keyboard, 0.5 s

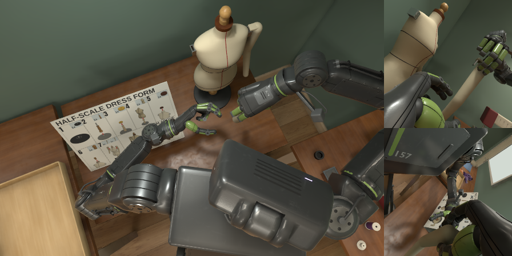R 148 720 239, -10 99 14, -89 -3 -45, 28, tips 15 25 124, 24 67 126, 6 67 125, -10 42 56, -22 41 51. L 67 839 239, 96 5 -28, -27 44 -85, 44, tips 15 -17 124, 23 -76 125, 6 -76 125, -10 -40 65, -22 -39 57. Base. Camera 1109, -1 97 26, 100 1 0

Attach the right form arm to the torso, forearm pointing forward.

R> a95 r41 w74 k5 e44 j2 x15 L> a55 r2 s10 i16 q12 l2 little 1 0 2
